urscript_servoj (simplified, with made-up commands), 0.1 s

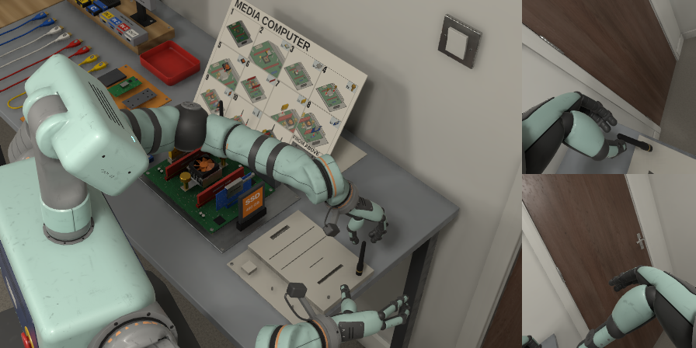R joints 1 14 -12 144 11 -72 111, 440 -178 257, 72 60 -34, 67 -74 11, 81, tips 13 -10 103, 18 89 104, 3 90 105. L joints 66 27 -59 85 61 -85 77, 563 9 133, 0 1 -100, -96 27 0, 22, tips 12 -22 105, 18 -57 105, 3 -57 105. Torso joints 290. Base. Camera -85 -733 1306, 34 61 -72, 88 -48 1
right: servoj([0.0112, 0.2367, -0.2071, 2.5065, 0.1897, -1.2576, 1.9412])
right: rq_move(0)
right: set_thumb([0.013, -0.010, 0.103])
right: set_index([0.018, 0.089, 0.104])
right: set_middle([0.003, 0.090, 0.105])
left: servoj([1.1486, 0.4675, -1.0251, 1.4873, 1.0622, -1.4753, 1.3429])
left: rq_move(185)
left: set_thumb([0.012, -0.022, 0.105])
left: set_index([0.018, -0.057, 0.105])
left: set_middle([0.003, -0.057, 0.105])
set_torso([0.290])
set_base([0.000, 0.000, 0.0000])

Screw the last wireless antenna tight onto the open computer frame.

left: servoj([1.1431, 0.4656, -1.0278, 1.4813, 1.0533, -1.4645, 1.3379])
left: set_thumb([0.013, -0.021, 0.105])
left: set_middle([0.004, -0.058, 0.105])
set_base([0.000, 0.000, 0.0006])
